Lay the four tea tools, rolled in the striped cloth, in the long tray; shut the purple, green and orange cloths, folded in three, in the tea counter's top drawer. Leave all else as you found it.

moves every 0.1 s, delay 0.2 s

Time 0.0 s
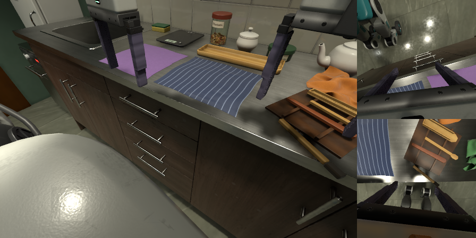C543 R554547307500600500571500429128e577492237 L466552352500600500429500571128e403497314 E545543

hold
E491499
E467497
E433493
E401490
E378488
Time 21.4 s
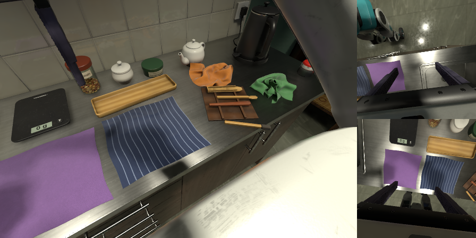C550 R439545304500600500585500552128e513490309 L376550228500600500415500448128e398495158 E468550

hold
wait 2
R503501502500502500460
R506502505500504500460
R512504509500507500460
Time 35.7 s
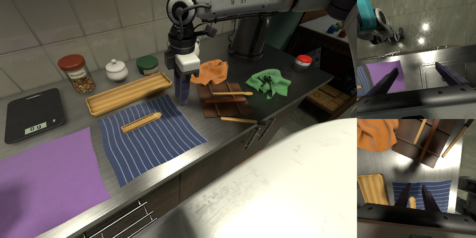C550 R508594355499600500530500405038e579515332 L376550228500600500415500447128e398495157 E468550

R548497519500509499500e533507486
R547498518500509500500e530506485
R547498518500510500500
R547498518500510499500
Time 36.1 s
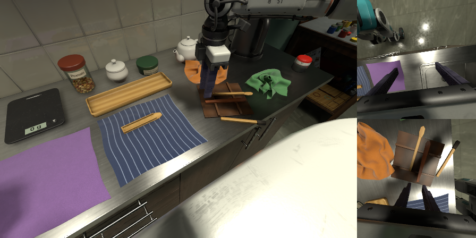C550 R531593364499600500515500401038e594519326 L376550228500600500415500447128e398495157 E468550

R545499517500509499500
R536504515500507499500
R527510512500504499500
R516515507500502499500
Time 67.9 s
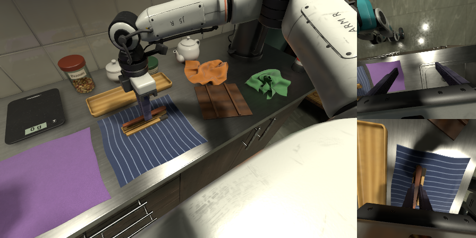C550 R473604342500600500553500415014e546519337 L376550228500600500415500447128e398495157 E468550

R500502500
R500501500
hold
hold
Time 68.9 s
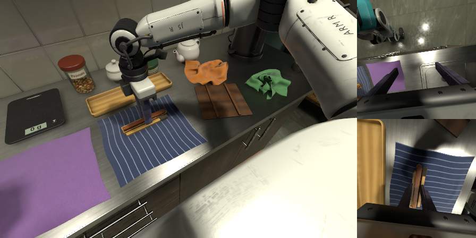C550 R473606342500600500553500415030e546519337 L376550228500600500415500447128e398495157 E468550

hold
R500498500500500500508
R500495500
R500491501
R501487503
R503485509
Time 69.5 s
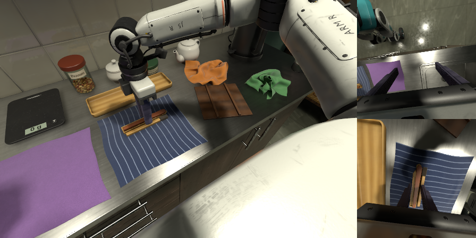C550 R473604341500600500553500415030e546519337 L376550228500600500415500447128e398495157 E468550

R505486515
R509492524
R512496533
R514499536
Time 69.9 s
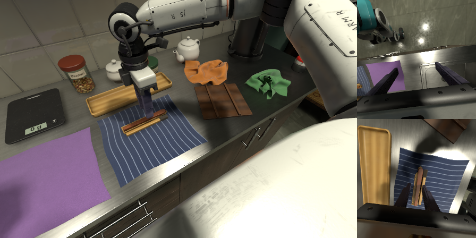C550 R475598347500600500553500415038e548517337 L376550228500600500415500447128e398495157 E468550

R514500536
R511505530
R508510521
R505513512
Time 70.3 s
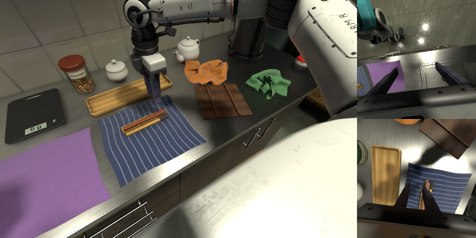C550 R481598362500600499553499415038e551520337 L376550228500600500415500447128e398495157 E468550

R502513507
R500510503
R500506501
R500503501
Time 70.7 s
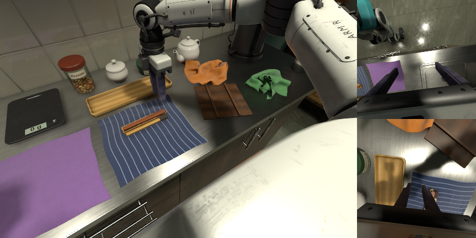C550 R482604367500600499553499415038e550523338 L376550228500600500415500447128e398495157 E468550

hold
R500500500
hold
hold
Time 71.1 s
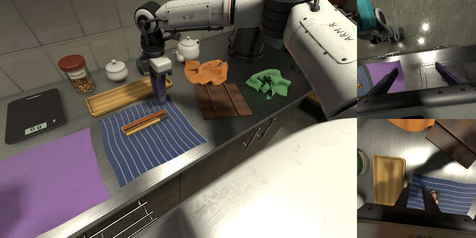C550 R483605367500600500553500415038e550523338 L376550228500600500415500447128e398495157 E468550

L500500501501500500500
L500502504503500499500
L501504508505499498500
L501505513508498496500
L501506518511498495500e495515494
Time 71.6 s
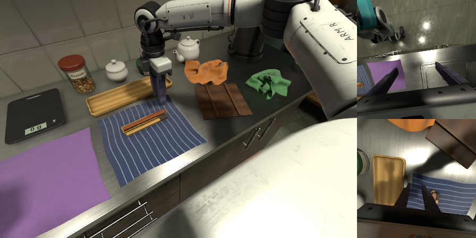C550 R483605367500600500553500415038e550523338 L376551230502600504415504447128e398497157 E468550

Re500497499 L502506523514498494500e494518493
L504505528517498493500e492523493
L505503534519498492500e490528494
L506501539521498490500e489531497
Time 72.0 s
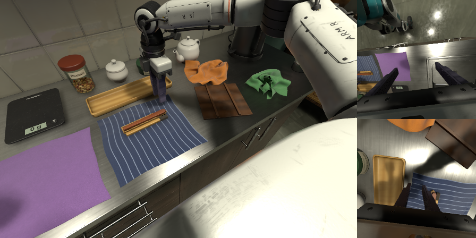C550 R483605367500600500553500415038e550523338 L377553241512595528419526448128e395505154 E468550

L508497545523498488500e487534500
L510492550524498487500e485537504
L512489554524498487500e484538510
L512491557524499487500e484538514
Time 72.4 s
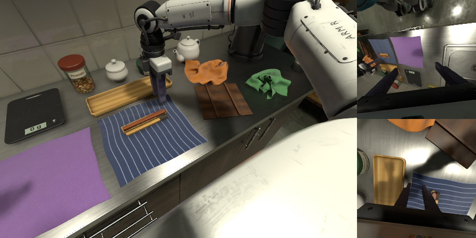C550 R482604367500600500553500415038e550522338 L381552259525580555426553457128e389520154 E468550

R500500500 L513492560524501487500
L516491563523501487500e483535527
L521491565521502488500e484533533
L526492565518503490500e485526541
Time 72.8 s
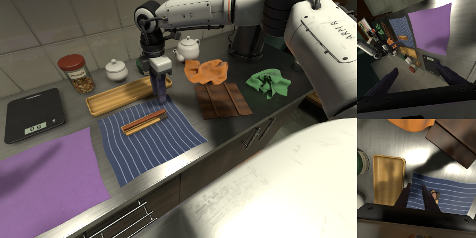C550 R483604367500600500553500415038e550522338 L387548285539550578440578481128e381537164 E468550

L530501560514506494500e487522546
L534516553508510501500e490519550
L539528548504513506500e493514554
L545532546503515510500e497509557
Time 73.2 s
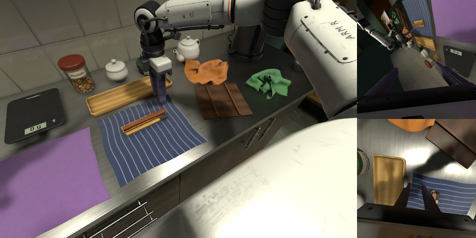C550 R483604367500600500553500415038e550522338 L400549311551530581446584503128e376547184 E468550

L550534542502517513500e500501557
L552536534500519516500e504496559
L549537524498522519500e508491557
L546537516496523522500e513487558
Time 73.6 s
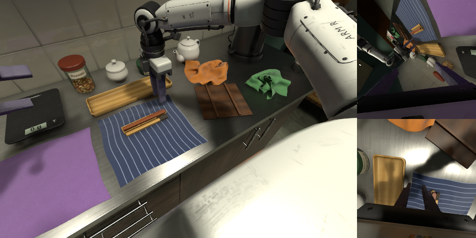C550 R483604367500600500553500415038e550522338 L422563329565538566436574521128e376549210 E468550

L541535512496523523500e517483555
L535533508496523523500e520479550
L527529504497522524500e522476546
L520525502497521524500e525475543
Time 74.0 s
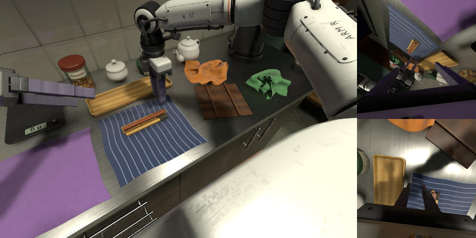C550 R482605367500600500553500415038e550523338 L440578335567563539426552543128e383542234 E468550

L513521501496520524500e528475538
L507517501496518523500e529477534
L502512501497517523500e529476528
L497508501497515522500e529478525
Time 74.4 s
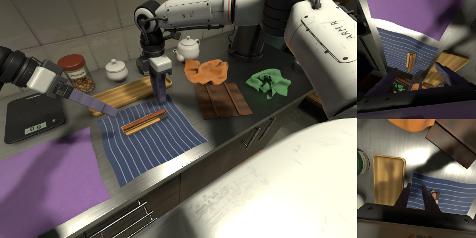C550 R482605367500600500553500415038e550523338 L447588335549586517429528564128e395532251 E468550

L494503501497513520500e528479521
L493499501497511518500e526482517
L492497501497510517500e525483513
L492496501498508514500e521485511
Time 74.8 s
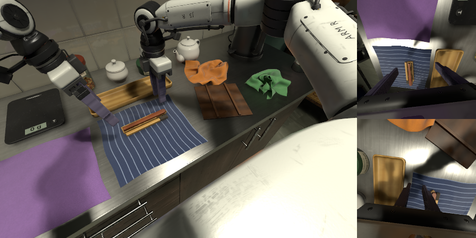C550 R482604367500600500553500415038e550522338 L445590336523597505438511578128e407523261 E468550

L493494502498507512500e519488508
L494494502499505510500
L496496501499504508500
L497497500499502505500
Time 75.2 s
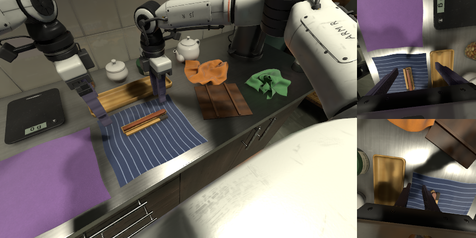C550 R482604367500600500553500415038e550522338 L442588337505600501446502584128e416518265 E468550

hold
hold
L500500500
hold
hold
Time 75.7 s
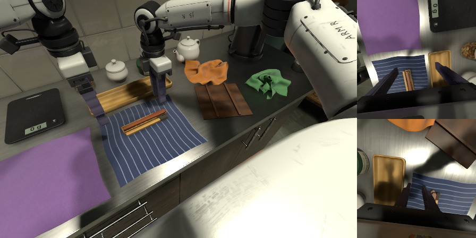C550 R482604367500600500553500415038e550522338 L441587337500600500447500585128e417517265 E468550

L500502501500500500460
L500503501500500500460
L500505502500501500460
R500501500 L500508503
L501511505
R500501499 L501513506500500500460
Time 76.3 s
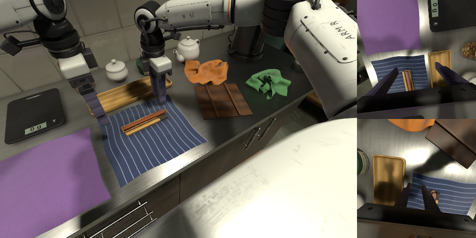C550 R483604367500600500553500415038e550523338 L441588337500600500448500585124e418519266 E468550

R500501499 L501514506500500500460
R501502500 L501514506501500500465
R501502500 L501515506
L501514505
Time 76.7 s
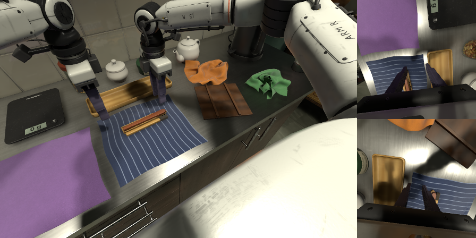C550 R483605367500600500553500415038e550523338 L441594340500600500448500585042e421523268 E468550

R500501499 L501513505
R500502499 L500513504500500501500
R500503500 L500513503e506505503
R501504500 L501513503e505503501
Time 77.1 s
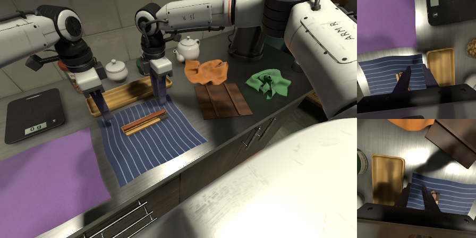C550 R483606366500600500553500415038e550523338 L442600342500600500448500585038e423527270 E468550

R501505499 L500512502e503505502
R500505499 L500511500
R500504499 L500509500
R500503500 L500507500
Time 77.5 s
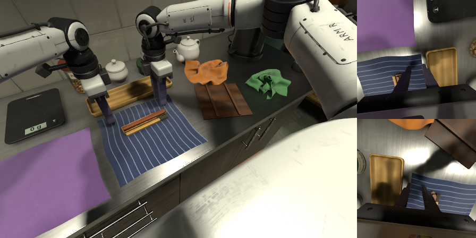C550 R483608366500600500553500415038e550524338 L442606343500600500448500585038e424529270 E468550

R500502500 L499504501
R500501500 L500503501
L500501500
hold
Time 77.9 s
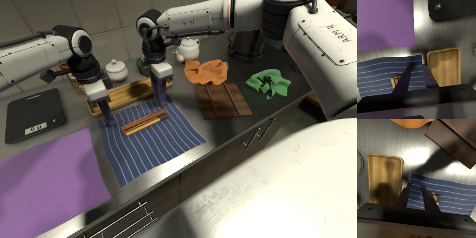C550 R483609366500600500553500415038e550524338 L442609343500600500448500585038e425531271 E468550

hold
L500500500
R500501500
L500502500
R500501500 L500503500
R500502500 L500503500
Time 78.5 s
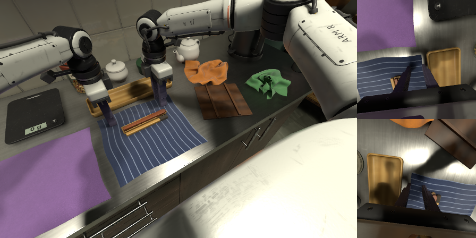C550 R483609366500600500553500415038e550524338 L442609343500600500448500585038e425531271 E468550

L500504500
hold
R500503500
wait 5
R500503500500500500493 L500503500500500500493
hold
L500504500
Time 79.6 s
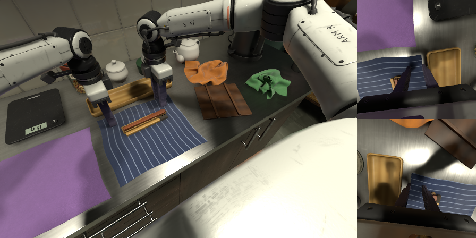C550 R483609366500600500553500415038e550525338 L442609343500600500448500585037e425531271 E468550

R500502500499500500493 L500504500500500500493
hold
R500503500500500500493 L499504500500500500493
hold
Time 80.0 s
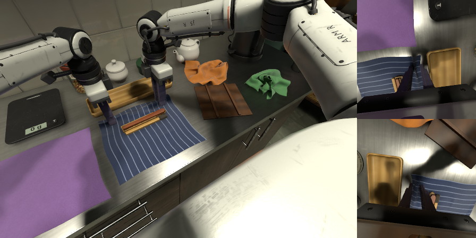C550 R483609366500600500553500415025e550525338 L442609343500600500448500585025e424531271 E468550

R501503500500500500493 L499503500499500500493
hold
R501503501499499499496 L500504500500500500496
hold
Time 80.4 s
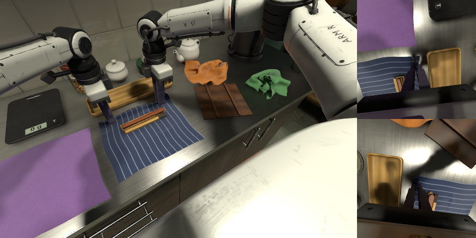C550 R483609366499600500553501415011e551525338 L442609343500600500448500585011e425531271 E468550

R500503500500500500497 L499504500500500500497
hold
L499504500500500500497
hold
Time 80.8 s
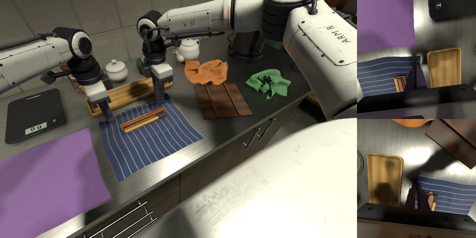C550 R483609366499600500553501415007e551525338 L442609343500600501448500585002e424531271 E468550

hold
L499504500499500500504
hold
hold
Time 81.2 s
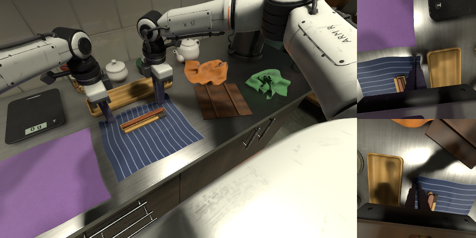C550 R483609366499600500553500415007e551525338 L442609343500600500448500585001e424531271 E468550

hold
R501504500
hold
hold
R501503500 L499505500
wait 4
L500503500
R501501500 L500502500500500501500
R501499499 L500499499
R501496499501501500500 L500496498501500501500
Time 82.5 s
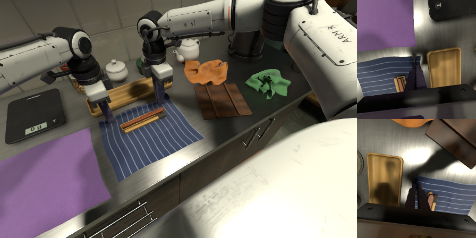C550 R483609366499600500553500415007e551525338 L442609343500600500448500585002e424531271 E468550

R502492498502501500500 L501491498
R503490497502500501500 L502489497502499501500
R503491496504500502500 L503490495504499502500
R503492495505500503500 L504491493505500504500
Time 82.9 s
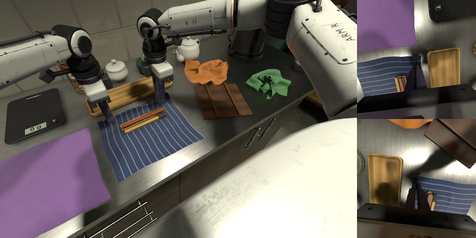C550 R484607365499600502552502415007e553523338 L442606342499600502448498585002e422528269 E468550

R504492494506500504500 L505492491506500504500
R505493493507500504500 L506493491506500504500
R506495492507500504500 L506495491506500504500
R505496491506500504500 L506497490506500504500
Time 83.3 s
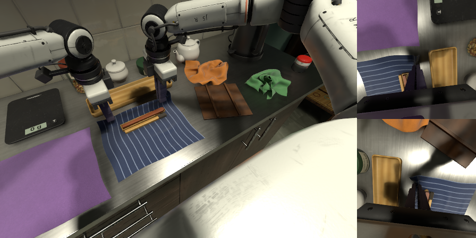C550 R485603363494599510552512415007e561520337 L444603339493599511447487584002e415521265 E468550

R505498491506500504500 L507499490507500504500e494485492
R506499491507500504500 L506500490507500504500e496485493
R506500491507500504500 L507501490506501504500
R506500491506500504500 L507501490506500504500
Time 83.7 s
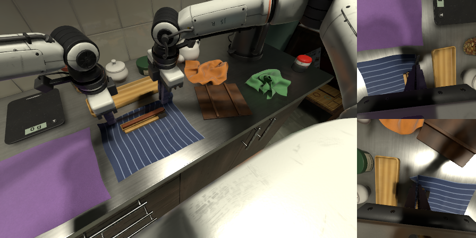C550 R487601359488597521551524417007e569518335 L447601335487597521449475582002e413515262 E468550

R506501491506500504500 L506502490506500504500
R505501492506500504500 L505502491506500504500
R504501493505500503500e509498497 L504502492505500503500
R504501494504500502500 L504502494504500502500
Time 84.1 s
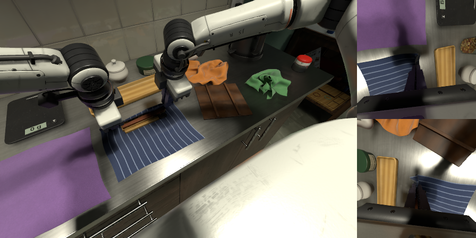C550 R490602355482593531549536420007e575519334 L450602330481593530451464579002e413511261 E468550

R502501496 L502502496502500502500
R502501498501500501500 L501501498501500501500
hold
hold
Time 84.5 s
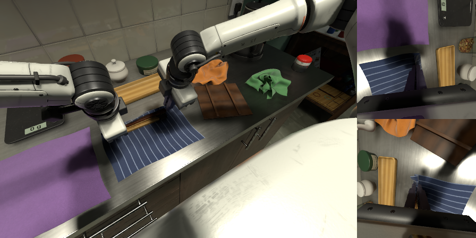C550 R491602353479591535548541422007e577518333 L451602328478591535452458577002e413510261 E468550

hold
L500500500
R500500500500500500519 L501500499500500501524
R500500499
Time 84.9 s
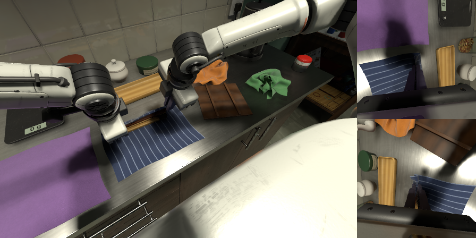C550 R491602353478591535548542423007e578519333 L451602328478591535452458577002e413510260 E468550

R501501498 L501501498
R502501496 L502501497
R504501495 L503501495
R504500494 L504501494
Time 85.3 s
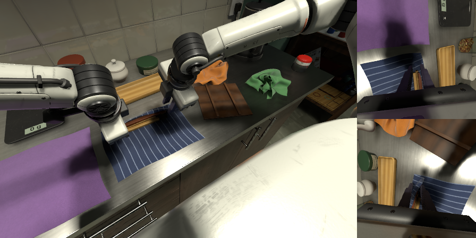C550 R492602352478591536548542423026e578519333 L451603327477591535452458577026e414509261 E468550

R505501494 L504502493500500499500e501496499
R506502494499500499500 L504502492499500499500
R508504493497500498500 L505503491497500498500
R508504492497500498500 L505504490497500498500
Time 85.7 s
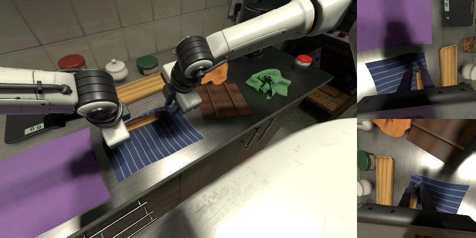C550 R494603349479591535548541422026e580519333 L453603324478591535452458577026e414508260 E468550

R508503490496500498500 L505503489496500498500
R509502488494500497500 L507501487495500497500
R510501486493500495500 L508500485493500495500
R510500484492500494500 L509499483491500494500
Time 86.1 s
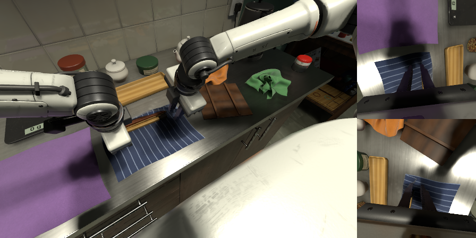C550 R498604345482594529549534420026e582520332 L456604319481594530451465580026e413509260 E468550

R512498479490500494500 L512498479490500494500
R515497472488500493500e500495499 L515497474488500493500
R517496469488500492500e498493499 L517496472487500492500
R515496471488500492500 L516496475488500493500
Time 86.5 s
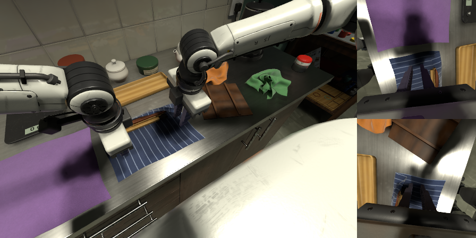C550 R503603335491599515552517416026e582518331 L461604310490598515448482584026e410511259 E468550

R511497477490500494500 L513497480491500495500
R507498485494500496500 L509498487494500496500
R505499491497500498500 L504499492496500498500
Le501498500
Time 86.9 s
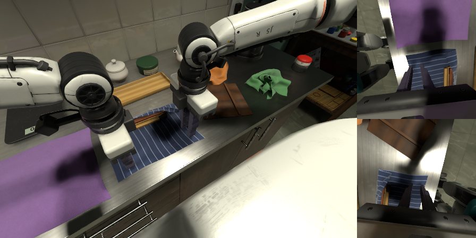C550 R509602325500600501553500415026e581517331 L467602300499600501448499585026e408513259 E468550

L501500500
hold
hold
R499499502500502500509 L499500501500501499510
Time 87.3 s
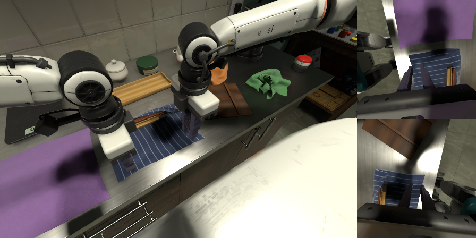C550 R509602324500600500553500415026e581517331 L467602300499600500448500585026e409512259 E468550

R498498504500504500500 L497499503500503499500
R496497507500507500500 L495497505500507500500
R495496510500510500500 L494496508500510500500
R494494513500513500500 L492495511500513500500
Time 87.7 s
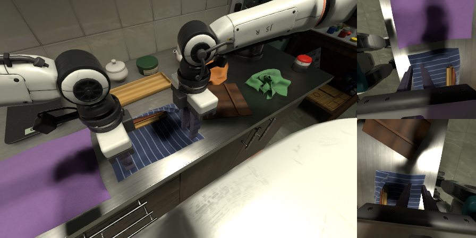C550 R508601326500600500547500412035e581517332 L466601301500600500452500588036e408513258 E468550

R493492516500516500500 L489494512500516500500
R491492517500517500500 L488494513500517500500
R491493518500517500500e490493501 L489494514500517500500e500500500
R492495517500518499500 L489496514501518500500
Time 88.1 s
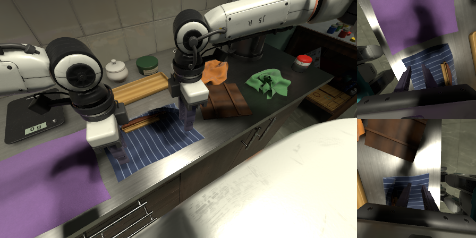C550 R505598333500600500526500403035e578516332 L462599306500600499473501596036e407515258 E468550

R492496516501518500500 L490497513501518501500
R493498514501517500500 L490499512500518501500
R494500513500517500500 L491500512500518500500
R493501513500518500500 L491501512500517500500
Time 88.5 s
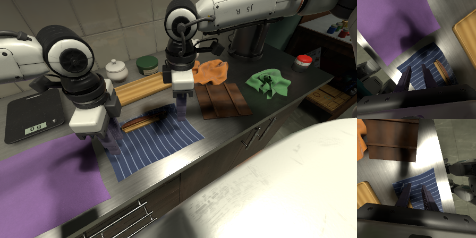C550 R502596340501600500499500400035e574514333 L457598312500600500501500600036e407516259 E468550

R493501513501518500500 L490501512500517500500
R493501513501518500500 L491501512500518500500
R493502513500517500500 L491501512500518500500e502503502
R493502513500517500500 L491502512501518500500e502502502
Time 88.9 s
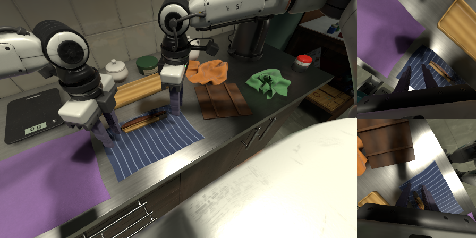C550 R499596345501600500472500404035e571514334 L453598318500600499527501596036e407519260 E468550

R493501513501518500500 L491501513501518500500
R493501513501518500500 L491501512500517500500
R494502513500517500500 L490501512500517500500
R494502513500517500500e490498501 L490502512500518500500
